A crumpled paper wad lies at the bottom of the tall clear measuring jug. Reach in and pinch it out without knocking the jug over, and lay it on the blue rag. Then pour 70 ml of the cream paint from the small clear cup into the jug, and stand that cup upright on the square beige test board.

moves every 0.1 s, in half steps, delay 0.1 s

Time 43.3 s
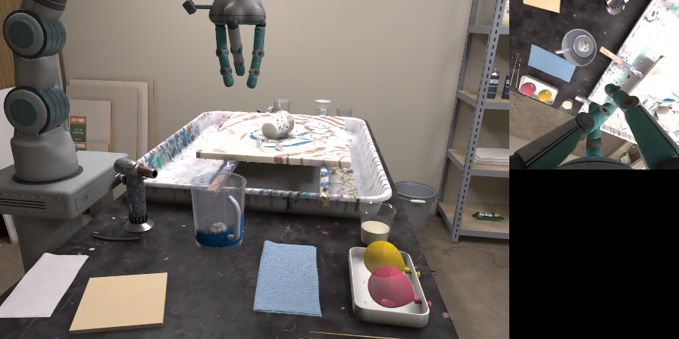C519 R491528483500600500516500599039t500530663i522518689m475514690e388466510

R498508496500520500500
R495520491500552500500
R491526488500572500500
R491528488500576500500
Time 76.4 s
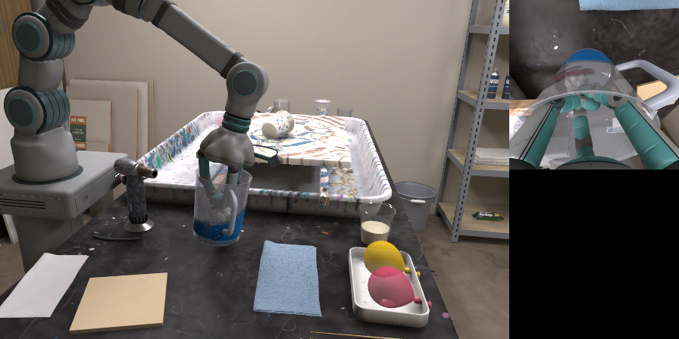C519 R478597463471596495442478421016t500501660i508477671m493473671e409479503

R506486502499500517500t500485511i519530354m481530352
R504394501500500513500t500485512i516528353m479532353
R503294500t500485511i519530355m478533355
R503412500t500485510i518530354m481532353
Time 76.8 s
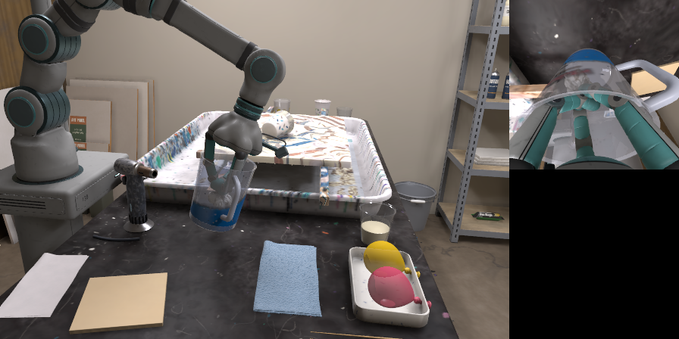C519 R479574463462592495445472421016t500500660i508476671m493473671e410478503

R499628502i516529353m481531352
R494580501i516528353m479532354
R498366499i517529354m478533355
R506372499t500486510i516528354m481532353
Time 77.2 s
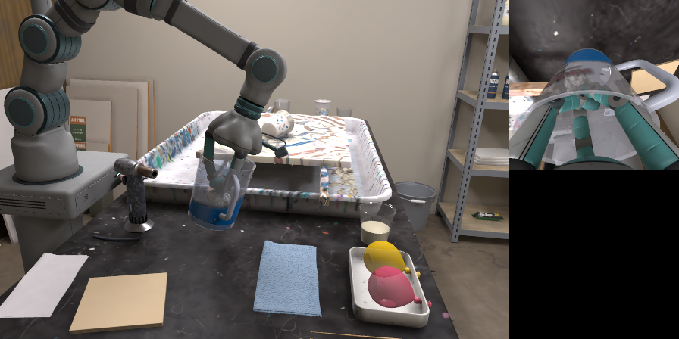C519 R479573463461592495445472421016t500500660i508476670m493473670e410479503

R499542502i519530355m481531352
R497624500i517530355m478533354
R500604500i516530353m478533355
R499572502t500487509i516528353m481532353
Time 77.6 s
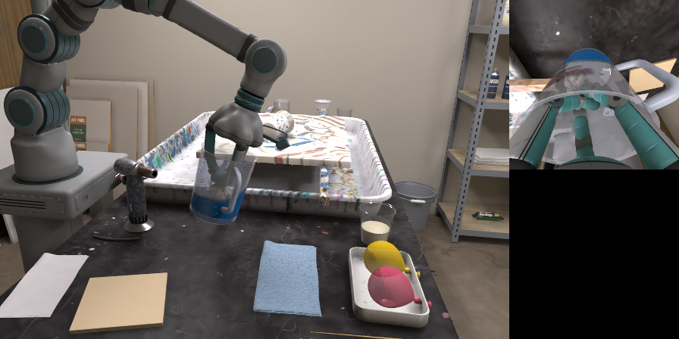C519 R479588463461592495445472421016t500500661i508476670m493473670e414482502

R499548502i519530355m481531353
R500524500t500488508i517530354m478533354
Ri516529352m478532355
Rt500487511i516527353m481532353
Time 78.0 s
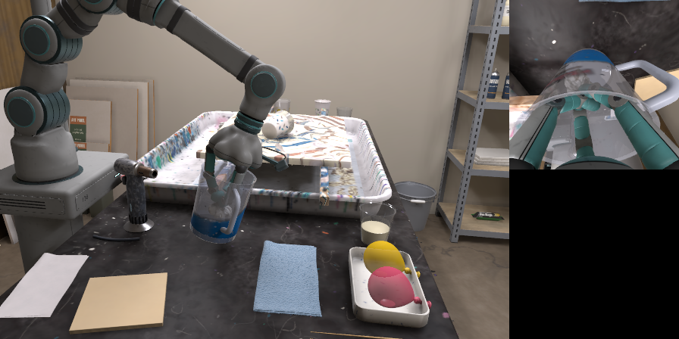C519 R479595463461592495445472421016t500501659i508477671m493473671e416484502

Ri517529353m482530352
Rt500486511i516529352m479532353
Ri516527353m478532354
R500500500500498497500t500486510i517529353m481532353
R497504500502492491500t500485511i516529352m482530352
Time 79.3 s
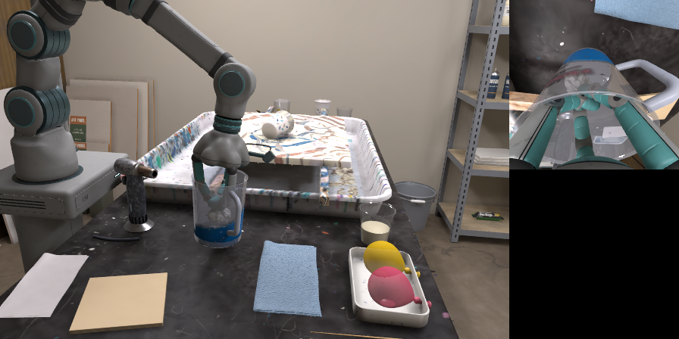C519 R477600463484598493457487411016t500500660i508476670m493473671e403475504

R500512500i517530354m479532353
R500508500i516528353m478532355
R500504500503500500500i519530355m481532353
R502500501504500498500t500485510i517530354m481530352
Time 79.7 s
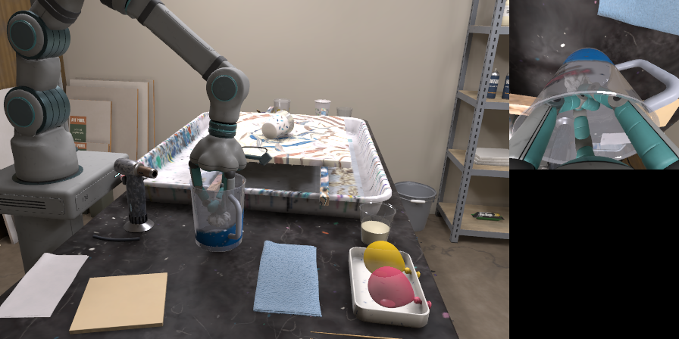C519 R477602463486599493458488410016t500500660i508476670m493473670e403475504

R502500504508500496500i516528354m479532354
R501500506511502496500t500486510i520530356m478533355
R501500506512502494500i517530356m481532353
R502502507513500493500i519530355m481531353
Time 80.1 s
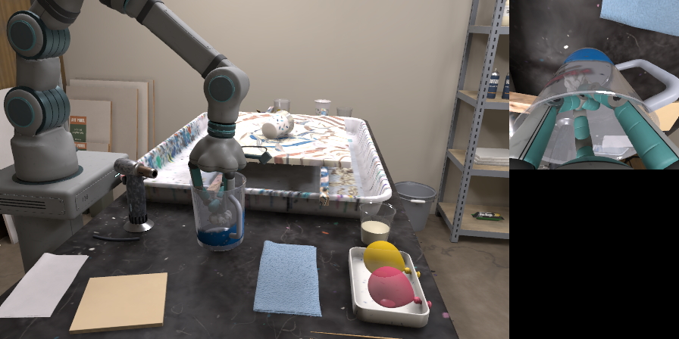C519 R478602464488599498457493410016t500500661i508476670m493473670e403475503

R502502507515500494500t500487509i516530354m479532354
R502502507515502494500i516528354m478533355
R502504507515502494500i519530355m481532353
R501502506515502494500t500487509i517530354m482530352
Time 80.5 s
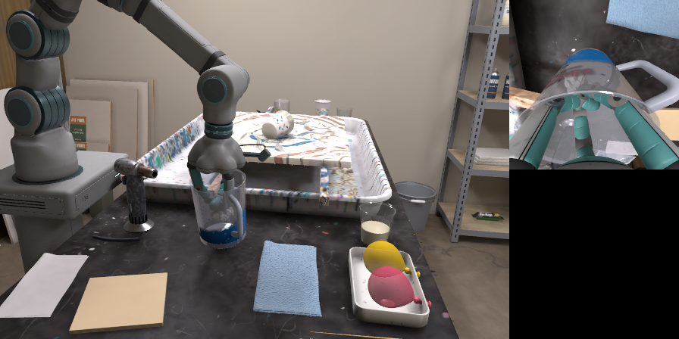C519 R479601465494599508456504410016t500501660i508476670m493473671e402475501

R501502506512500494500t500486511i516528353m479532353
R500504503507500498500i517529355m478532355
R499504502i519530354m481532353
Ri516529353m482530352
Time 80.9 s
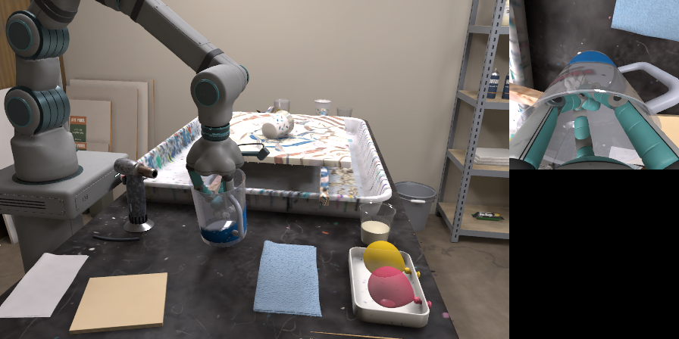C519 R479601466497599514456511411016t500501660i508476670m493473671e402475500

Rt500485511i519530355m479532353
R497504500499500502500t500485510i517529354m478532355
R497506498491498505500i516529353m481532353
R495506494483498509500i516528353m482530352
R493506489479498511500t500484512i519530355m479532353
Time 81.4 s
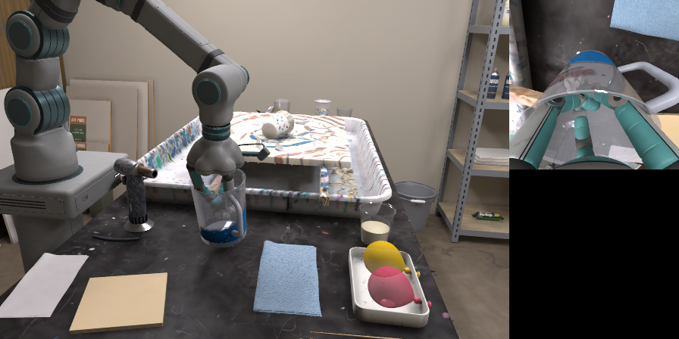C519 R479601465494599509456505410016t500501660i508476670m493473671e402475501

R493506489480498513500t500484511i516528354m478532355
R493504492483498512500i520530355m481532353
R494502495486498512500i517529355m482530352
R492500497490498513500i519530354m479532354
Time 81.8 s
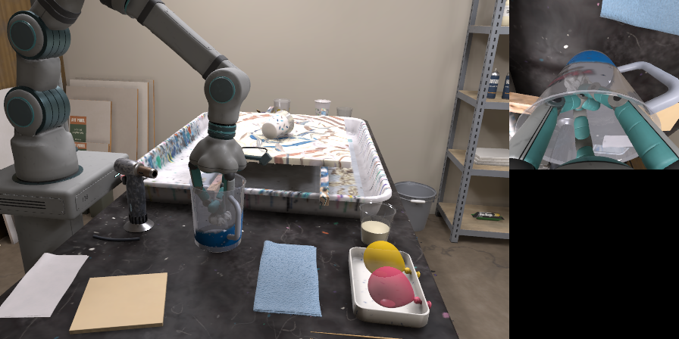C519 R477602463486599496457491410016t500501660i508476670m493473671e404476503

R491500498495500514500i516528353m478532355
R491498498496500515500i519530355m481532353
R491498498498500516500i517530354m482530352
R490498500498500516500i516528354m479532354
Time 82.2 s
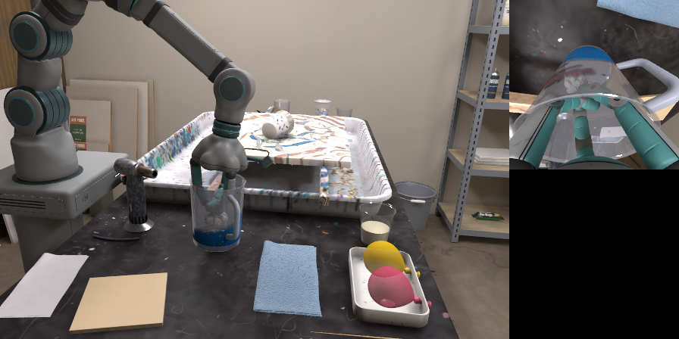C519 R476601462477597491459482411016t500500660i508476670m493473670e407477503

R490500500497500518500i519530356m478532355
R490500500497500518500i517530356m481532353
R488500499497500518500t500485510i519530355m481530353
R490502500498500516500i516530354m479532354
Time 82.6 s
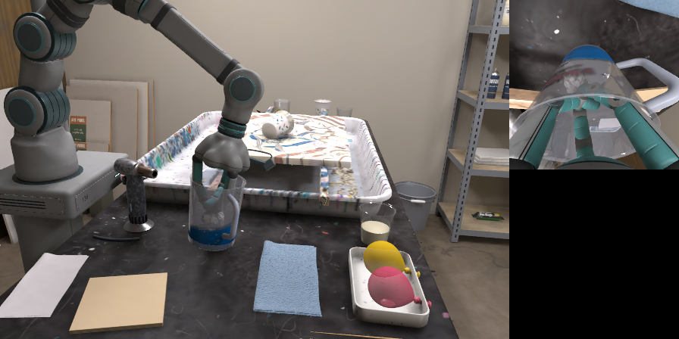C519 R474600462468594489461477411016t500500661i508476670m493473670e410479503

R492504501500500513500t500486509i516528353m478533355
R494506501500500510500t500486509i519530355m481532353
Ri516530354m481531353
Rt500487508i516529354m478533354
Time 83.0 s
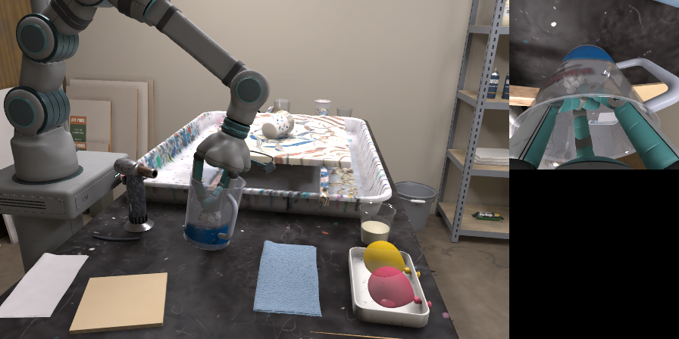C519 R473599462463592488462474411017t500500662i508476670m493473670e412480503

Ri519531355m478533355
R494506501500500503500t500487510i517530354m481532353
R497502500500500500500t500487511i516528354m482530353
R502500501501500496500i519530355m479532354
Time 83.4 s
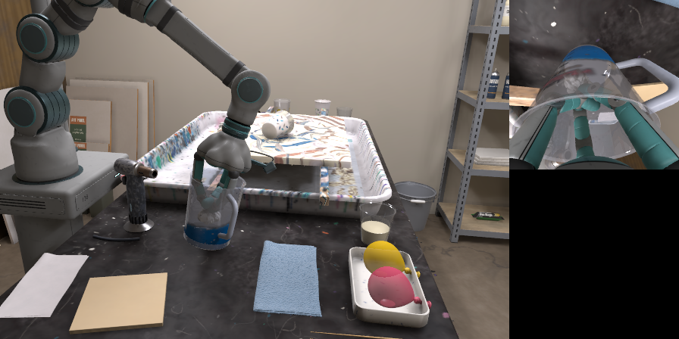C519 R473599462464593489462474411016t500501659i508476670m493473670e411480503

R506504502503500487500i517529355m478532355
R509508502505500481500t500486511i519530354m481532353
R512510501505500481500t500486510i516528353m482530352
R510510503503500482500t500486511i519530355m479532354
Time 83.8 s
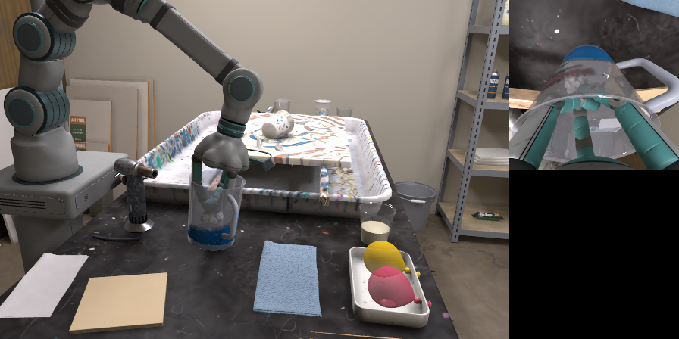C519 R475601462474596491459481411016t500501660i508476670m493473670e407478503

R504512501t500486510i517529354m478532355
R500514500t500485511i516529353m481532353
R497514500499500504500i516528353m482530352
R493514499500500510500t500485510i519530355m479532354
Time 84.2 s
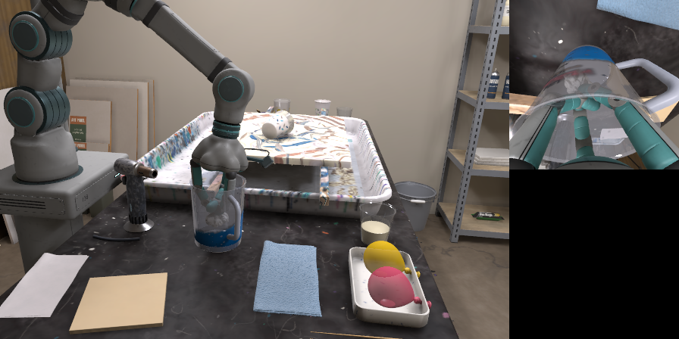C519 R477602463481598492458485411016t500501660i508476670m493473670e406477503

R490512500498500516500i517530354m478532355
R488510499497500518500i519530355m481532353
R486508499497500520500i517530356m481530353
R483508499497500523500i519530355m479532354
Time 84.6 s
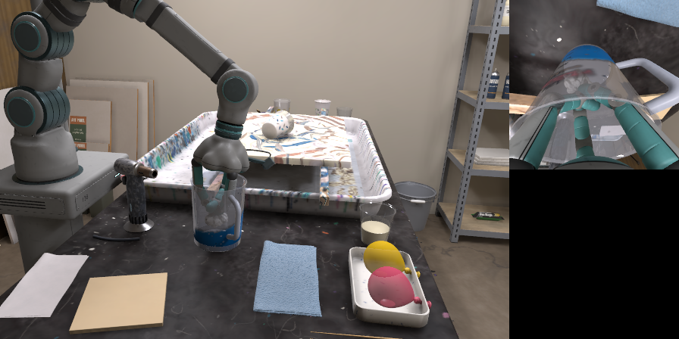C519 R476601462476597491459481411016t500501660i508476670m493473670e408478503

R483508499496500525500i516530354m478532355
R483508499494500524500t500485510i516528353m481532353
R484510501496500522500i519530355m481530353
R484512501498500519500i516530354m479532354
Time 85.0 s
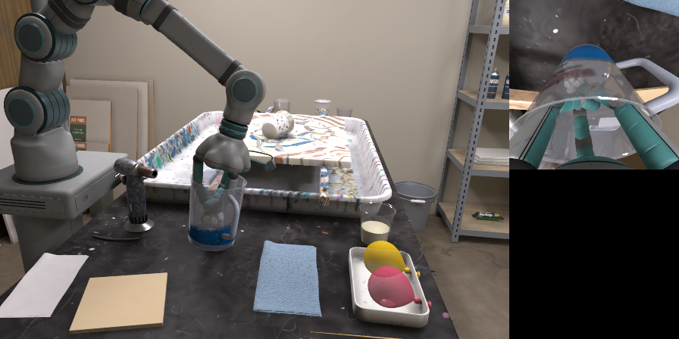C519 R474600462467594489461476411017t500500661i508476670m493473670e411480503

Ri516528354m478533355
R487514500i519530355m481532353
Ri517530354m481531353
Ri516529354m478533354
R492512501t500486509i519531356m478533355
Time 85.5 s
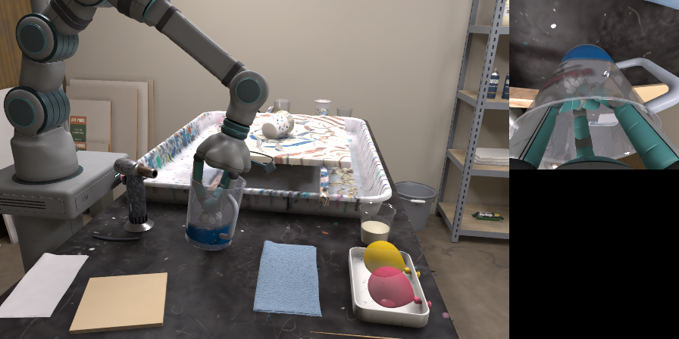C519 R473600462465593489462475411017t500500662i508475670m493473670e412480503

R496506502499500504500i517530356m480532354
R499504502501500496500i518531355m481531353
R506506502503500487500t500486510i516530353m479532354
R510508503505500481500t500486511i516528353m478532355
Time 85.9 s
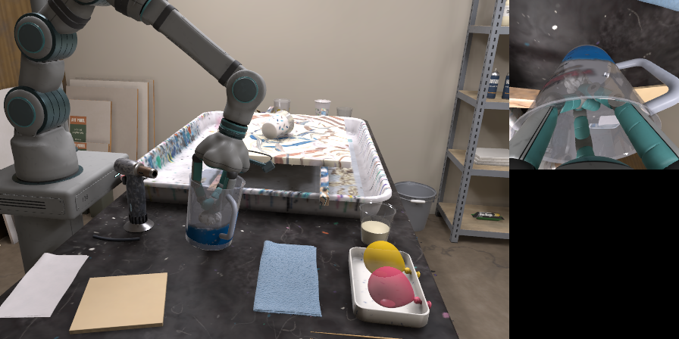C519 R474600462471595490460478411016t500501660i508476670m493473670e409479503

R510510503506498479500t500485511i519530355m481532353
R512508501503498480500i517530354m482530352
R510506497498500483500i519530355m479532354
R505504496494500488500i517529356m478532355
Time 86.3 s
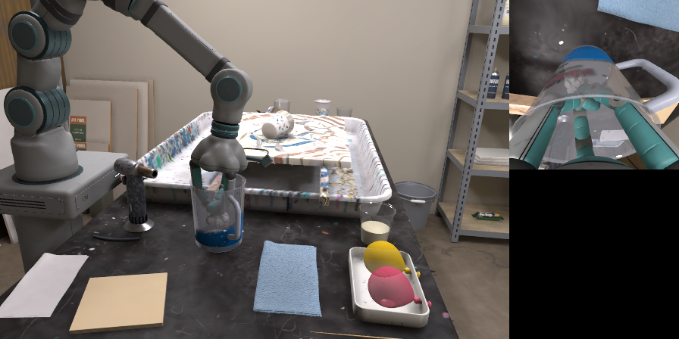C519 R477602463484598492458486410016t500501660i508476670m493473670e405476503

R504502495489500491500t500484512i519530354m481532353
R502500491488500493500t500484511i516530354m482530352
R502500491488500493500t500484512i519530355m479532354
R502498491485500493500t500483512i517529354m478532355
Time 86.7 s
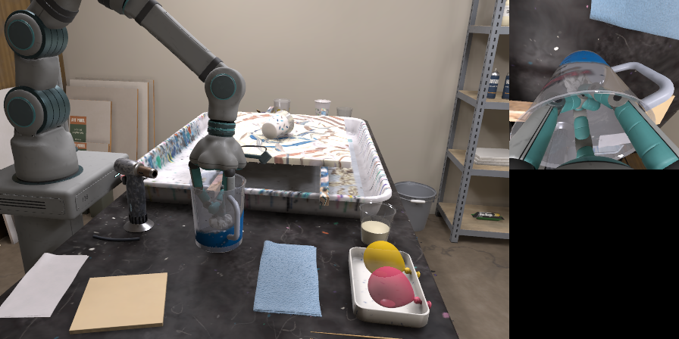C519 R478602461491598484457482412016t500501660i508476670m492473670e401475505

R502496494485500493500t500484511i516528354m481532353
R502496494486500495500t500483510i518531355m482530352
R502496494488500496500t500483511i519530355m479532354
R501496496491500495500t500483511i517530354m478532355
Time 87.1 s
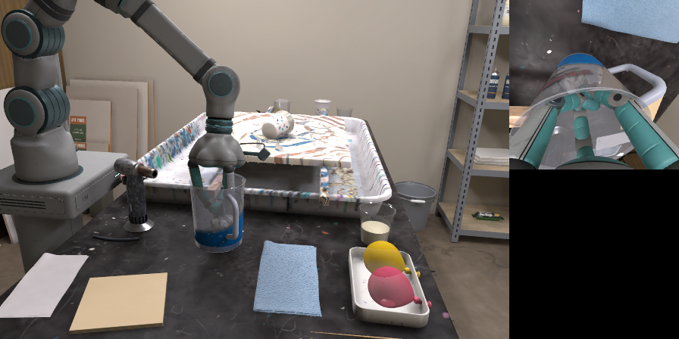C519 R479601459494597476456476414016t500500660i508476670m493473670e398474507

Ri516528354m481532353
R500500500i520530355m482530352
Ri517530355m479532354
Ri517528355m478532355
R500502497500500500500i520530356m481532353
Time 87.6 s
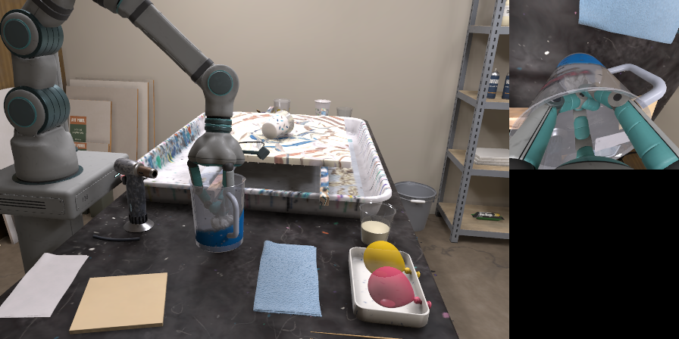C519 R479601459495597474455475414016t500500660i508476670m493473670e397473507

R502504494509500505500t500484511i517530356m482530353
R503506492516500505500i519530355m479532354
R504504498516500499500i517530354m478532355
R502500504512500497500t500485510i516528354m481532353
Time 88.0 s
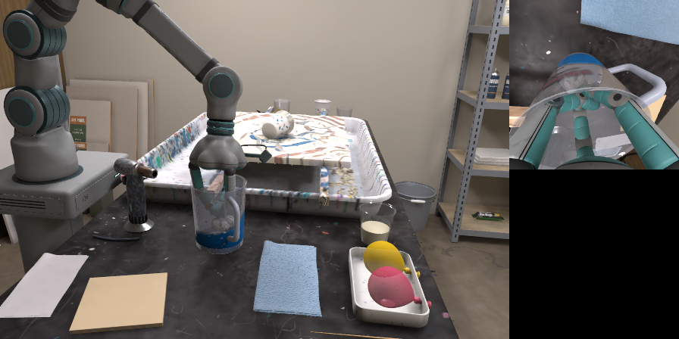C519 R479602458493598484456482412016t500500661i508476669m493473670e400474505

R502498507512500494500i519530355m481530353
R502500507512500494500t500486509i517530354m479532354
R502500507512500494500i516528354m478533355
R504502505511500496500t500487509i520530356m481532354
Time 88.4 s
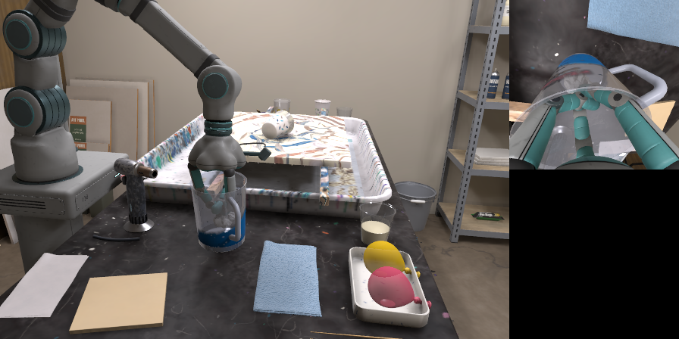C519 R480601460497600491456490411016t500500660i508476670m493473670e399474504

Rt500486512i517529355m482530353
Rt500486512i516528354m479532354
R499502502501500498500i520530356m478532355
Ri517529356m481531353
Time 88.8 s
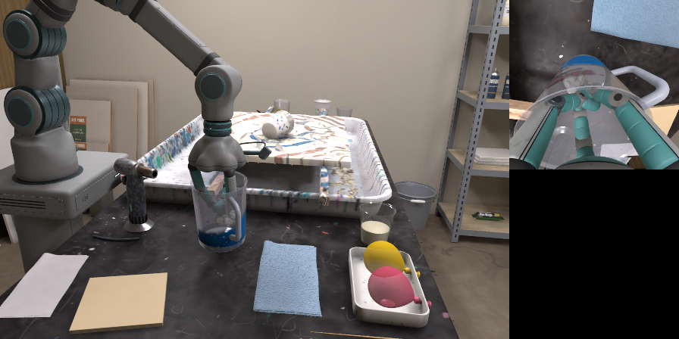C519 R481601461498600494455494411016t500501660i508477670m492474670e399474503

R498502499i517529354m482530352
R500502500498500503500t500485511i516528354m479532354
R504504505489500507500t500485510i517529355m478532355
R505502506485500506500t500485512i519530355m481531353
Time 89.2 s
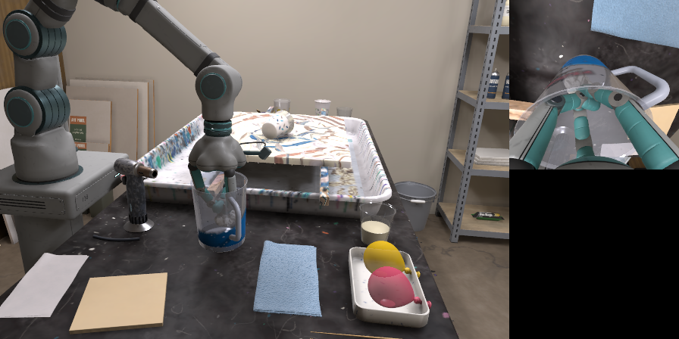C519 R481601461496600491455490411016t500501660i508477670m492474670e400474504

R503500502486500502500t500485511i516529354m482530353
R504496495488500496500t500484512i519530355m479532354
R502494494488500493500t500484510i517529354m478532355
R502494494488500493500i516529353m481531353
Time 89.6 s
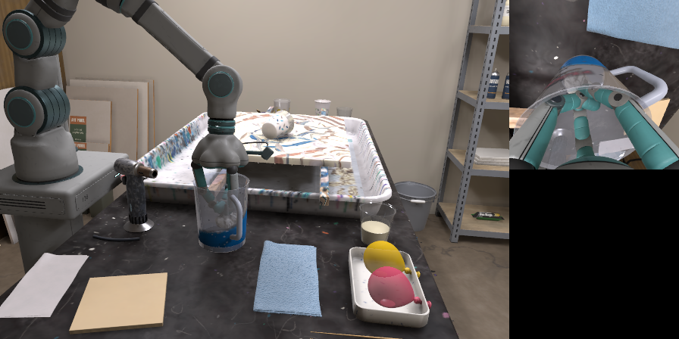C519 R482601460498598481455482413016t500501660i508476670m492473670e399474506

R502494494486500495500t500484511i516528354m482530353
R504496495488498493500t500484513i519530355m479532354
Ri517530354m478532355
R501500498t500485511i516528354m481532353
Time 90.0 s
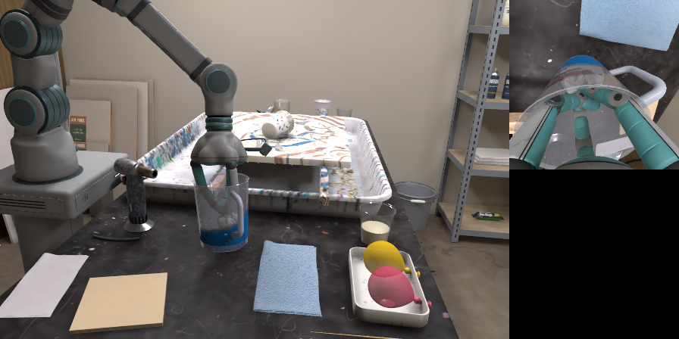C519 R482600459501597475455478414016t500500660i508476670m493473670e396473507

Ri520530356m482530353
Ri517529355m479532354
Ri516528355m478532355
R501502498503500502500i520530356m481532353
R505506491513500510500t500485510i517530356m482530353
R504508488517500513500i519530355m479532354
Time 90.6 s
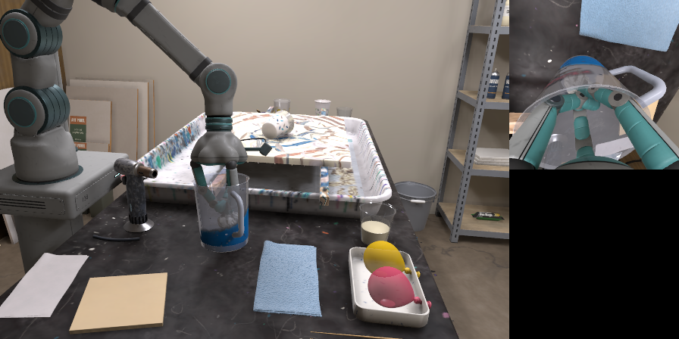C519 R482600459499597477455479413016t500500661i508476669m493473670e399474506

R499504492510500513500i517530354m478532355
R494498498502500514500t500486509i516528354m481532354
R493496499497500513500i519530356m481530353
R493496499497500513500t500487509i517530355m479532355
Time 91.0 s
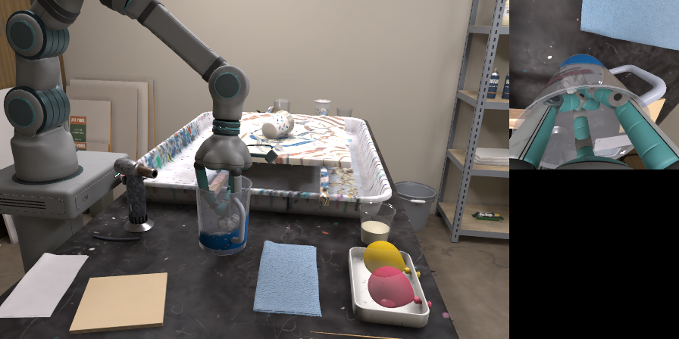C519 R482601458490598484457481412016t500500661i508476669m493473669e404476504

R494496498496500515500t500488509i516528355m478532356
R494496498497500513500t500487512i519530356m481531354
Rt500487511i517529355m482530353
Rt500487511i516529353m479532354
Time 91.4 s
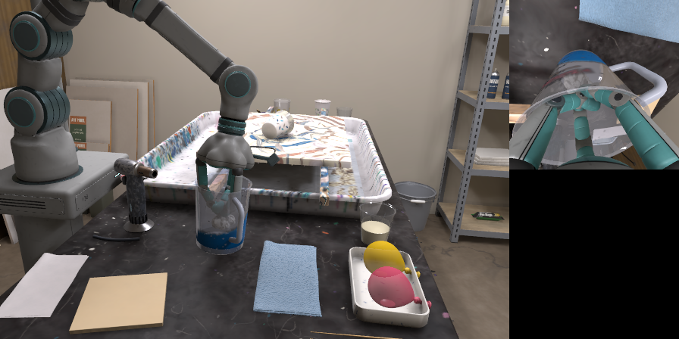C519 R480600457482597482459476412016t500501659i508477670m492474670e406477504

R500500500499500502500t500486510i516527354m478531355
Rt500486511i517529354m481531353
R497500500501500498500t500486510i519529355m482529353
R493504499502500491500t500485511i517529356m479531354
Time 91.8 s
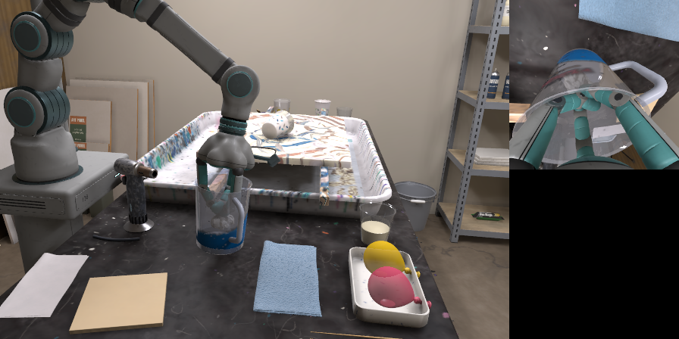C519 R480600457481596482459475412016t500501660i508477670m492474670e406477504

R493504499504500488500i517529354m478531355
R499502502507500491500t500485512i519529355m481531353
R503500502511500493500t500485511m482529353
R504498505512500494500i516529354m479531354
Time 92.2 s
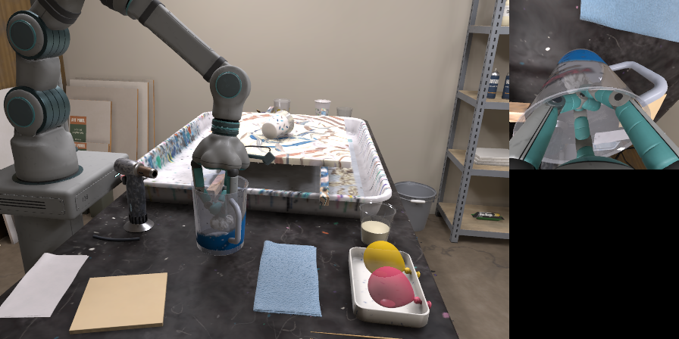C519 R479601458488598486457482411016t500501660i508477670m492474670e403476503

R504498505512500494500t500489508i519529355m478532355
R504498505512500494500t500492507i516527355m481531353
R502498504511500496500t500493506i518530356m482529353
R502500504511500496500i519529356m479531354
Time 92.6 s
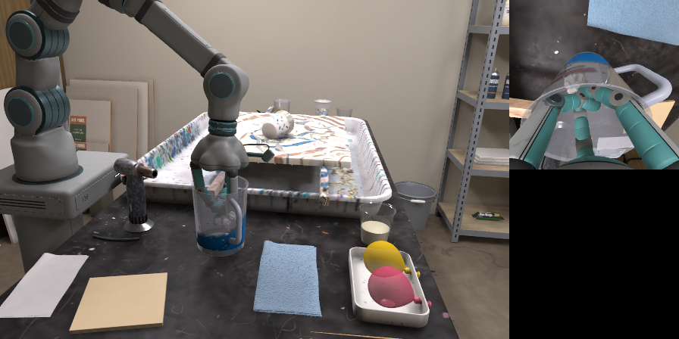C519 R480600459493600495457492410016t500501659i508477669m493474670e402475502

R501500506511500496500t500492507i516527354m478531356
Rt500490508i517528355m481531354
Rt500489509i519529356m482529354
Rt500488509i517529357m479531355
